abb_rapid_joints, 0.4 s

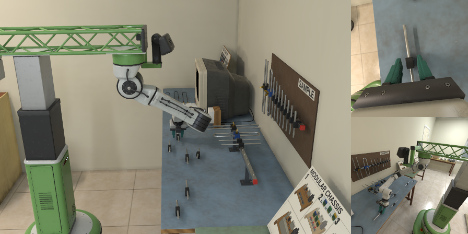R joints -2 58 -101 95 -128 54 10, 538 469 32, -3 49 -87, 100 6 0, 38. Torso joints 470. Base. Camera 540 -1680 978, -1 93 -36, 100 0 -2
MoveAbsJ [-2.1,58.5,-100.6,94.8,-127.9,54.3,10.2], vmax, fine, tool0;
g_MoveTo 38.2;
Set_torso [469.9];
Set_base [0.0,0.0,0.0];

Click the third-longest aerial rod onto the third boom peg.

MoveAbsJ [-2.0,58.5,-100.7,94.6,-127.8,54.1,10.0], vmax, fine, tool0;
g_MoveTo 8.2;
